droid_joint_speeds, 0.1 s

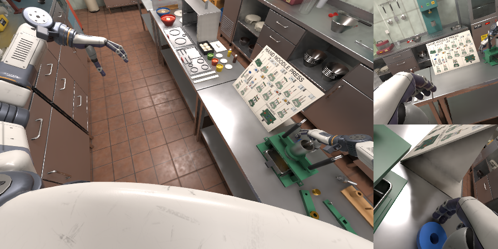R joints 43 56 -74 38 140 -38 -79, 539 -568 788, 0 0 -100, 92 40 0, 73, tips 15 3 124, 24 91 125, 6 91 125, -10 40 66, -22 39 60. L joints 54 57 -32 67 116 -88 -44, 567 375 1143, -14 -42 -90, -59 76 -26, 90, tips 15 6 124, 20 -99 125, 4 -99 125, -12 -99 121, -28 -99 105. Torso joints 805. Base. Head 9 58. Camera 118 11 1502, 52 8 -85, 16 -99 0

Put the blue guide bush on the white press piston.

[0.00, 0.00, 0.00, 0.00, 0.00, 0.00, 0.00, 0.47, 0.000, 0.061, 0.000, 0.000, -0.066, 0.000, 0.000, -0.061, 0.000, 0.000, 0.000, 0.000, 0.000, 0.000, 0.000, 0.00, 0.00, 0.00, 0.00, 0.00, 0.00, 0.00, 0.06, 0.000, 0.000, 0.000, 0.000, 0.000, 0.000, 0.000, 0.000, 0.000, 0.000, 0.000, 0.000, 0.000, 0.000, 0.000, 0.000, 0.000, 0.000, 0.00, 0.00, 0.00]
